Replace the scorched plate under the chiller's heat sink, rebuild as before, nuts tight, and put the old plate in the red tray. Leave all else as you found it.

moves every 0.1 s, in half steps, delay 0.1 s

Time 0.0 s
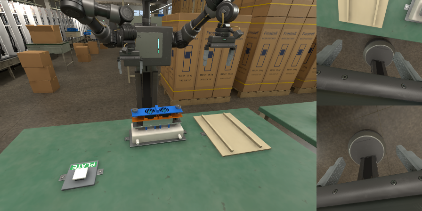C530 R455568466500600500401500486110e398483451 L567546431500600500401500485110e582470492

hold
B501500498
B502500491
B505500482
B508500471
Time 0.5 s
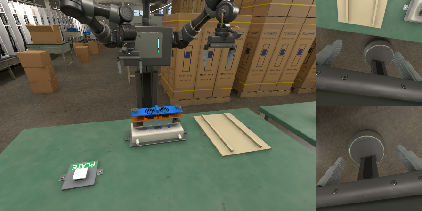C530 R454568465500600500401500487110e397483451 L566546430500600500401500487110e582470491

R496500498 L495500496 B510500462
B512499454
L496500499 B515499446
R497500501 B517499440
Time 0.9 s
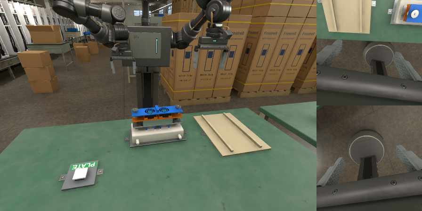C530 R443568463500600500400500498110e386483455 L550546415500600500400500498110e574470476

B518499434
L498500500 B519499428
B521498422
L496498499 B522498418
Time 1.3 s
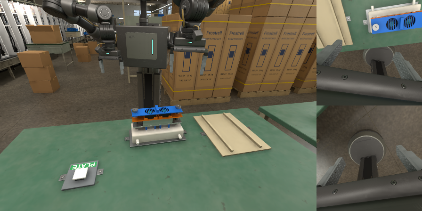C530 R425568463500600500402500518110e368483465 L521546395500600500402500518110e557470451

B523498416
B524498416
L500500502 B524498416
R500500502 B524498414
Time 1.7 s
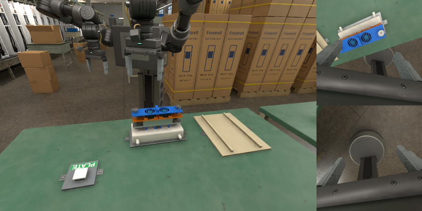C530 R403568467500600500409500541110e349483483 L479546378500600500409500541110e528470424

B523498415
B522498418
B521498423
B520498428
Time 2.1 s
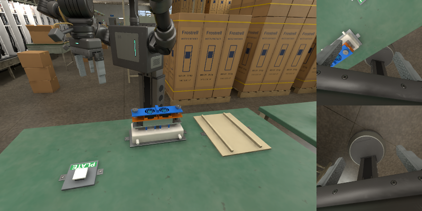C530 R382569477500600500421500562110e334484506 L434546372500600500421500562110e494470404

B518498433
B517499439
L503498501 B515499445
B513499453
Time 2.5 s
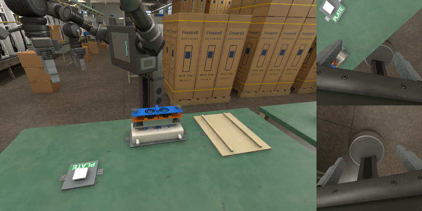C530 R369569487500600500434500575110e326484526 L400546375500600500434500575110e463470395

R502498499 B510499460
B508499470
L504500499 B506499479
B503499488
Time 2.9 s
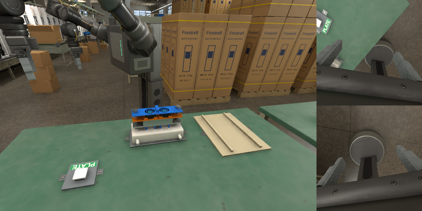C530 R362568494500600500443500582110e323483539 L381546379500600500443500582110e444470393

R503500498 L506500498 B501499497
B501499506
L503498500 B503499514
B504499522
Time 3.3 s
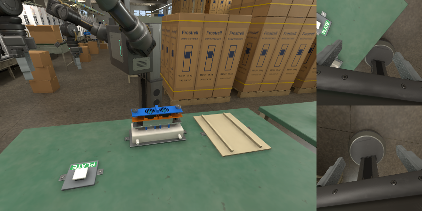C530 R362568494500600500443500582110e323484539 L381546379500600500443500582110e442470392

L499502498 B506499529
B507500537
L503500498 B509500545
B510500551
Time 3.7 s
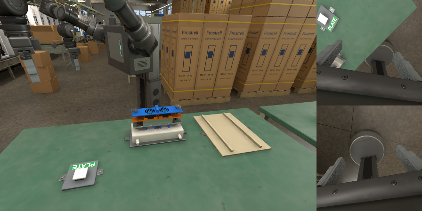C530 R362569485500600500436500577110e320484528 L392546371500600500436500577110e450470390

R502500496 B511500556
R501500497 L502500499 B512500563
B514500569
B515500574
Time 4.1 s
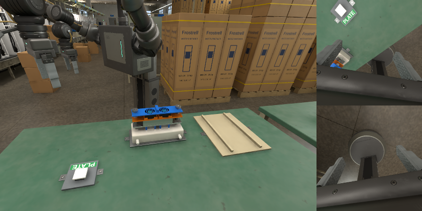C530 R366569467500600500425500566110e317484505 L413546360500600500424500565110e467470388

B516501579
B516501585
B517501587
B518501589
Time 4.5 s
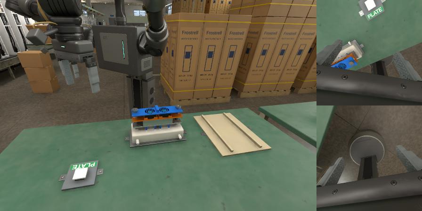C530 R375569445500600500412500548110e320484472 L445546351500600500412500547110e490470390

L502498502 B518501591
B518501594
B519501595
B519501595
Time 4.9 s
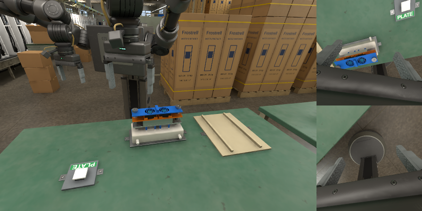C530 R391569424500600500403500525110e330484437 L482546349500600500403500524110e516470398

B518501594
B518502593
B518501590
B518501587
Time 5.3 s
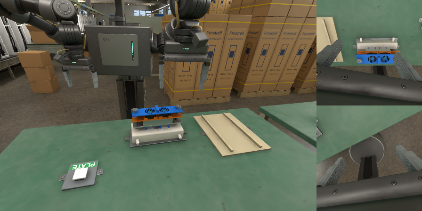C530 R413568406500600500400500499110e351484403 L519546357500600500400500499110e540470413

B517501583
B516501581
B515501575
L499500502 B514501569
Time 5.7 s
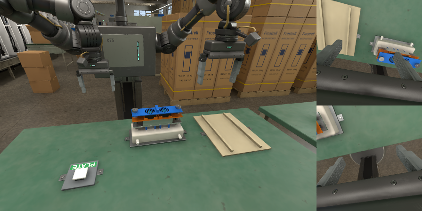C530 R435569395500600500403500477110e376484378 L550546372500600500403500477110e558470432

B513501564
B511501558
B510501551
L498498499 B509501543
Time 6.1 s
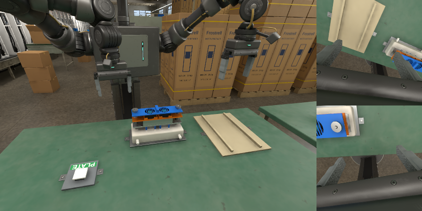C530 R453569391500600500408500460110e399484363 L571546388500600500408500460110e569470449

B508501535
R497500500 B506500527
B504500520
L497500500 B503500512
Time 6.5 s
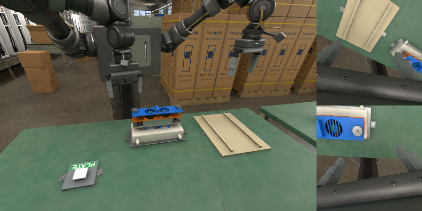C530 R464569390500600500412500452110e414484356 L581546397500600500413500452110e573470459

R497498500 L496498498
hold
hold
hold
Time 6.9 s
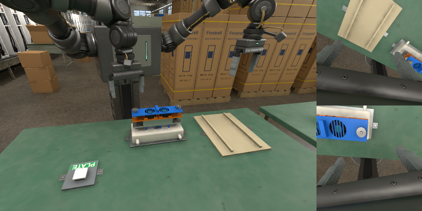C530 R466568390500600500413500450110e417483355 L582546399500600500413500450110e574470461

hold
hold
E498501
E481513
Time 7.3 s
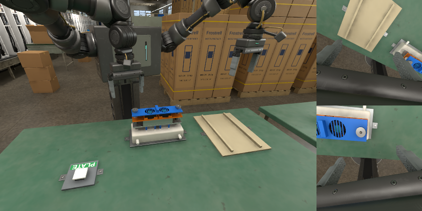C530 R465568390500600500413500451110e417483355 L582546399500600500413500450110e574470461

E454532
E426551
E413560
E422553
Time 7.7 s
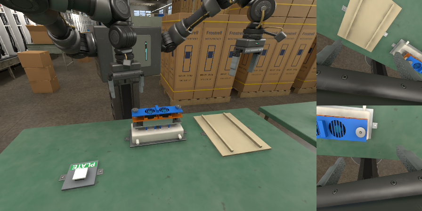C530 R465568390500600500413500451110e417483355 L582546399500600500413500450110e574470461

hold
hold
hold
hold
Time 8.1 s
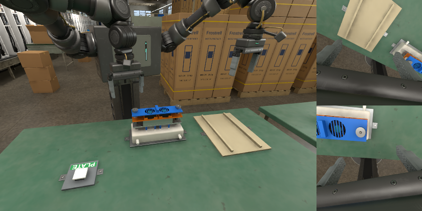C530 R465568390500600500413500451110e417483355 L582546399500600500413500450110e574470461

hold
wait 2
R501500498500528500460e498480510 L489504500500526500460
R503502499500560500460 L479508498500554500460
R503502497500590500460e501484509 L467514497500588500460
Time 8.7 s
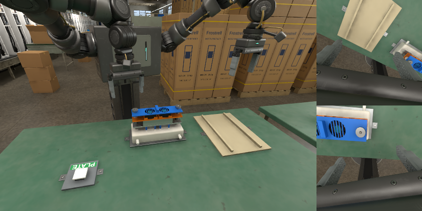C530 R465568390500600500411500455104e417483355 L581546399500600500411500454106e574469461

R503504497500606500460 L460516496500608500460
R505504493500616500466 L456520496500620500465e494496498
R504504495500618500500 L453520498500622500500e497500497
R506504496500618500500 L453522498500622500500e502508494
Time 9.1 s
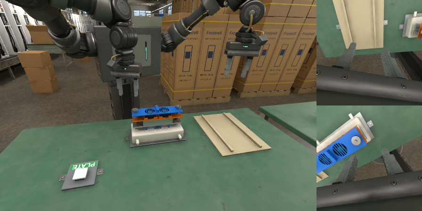C530 R466569389500600500402500521047e417481356 L574549398500600500402500520048e572468460

R506504496500618500500 L454520496500624500500e498506490
R506504496500618500500 L456520496500624500500e503512488
R504502495500616500500 L456518497500624500500
R504502495500618500500 L455520498500624500500
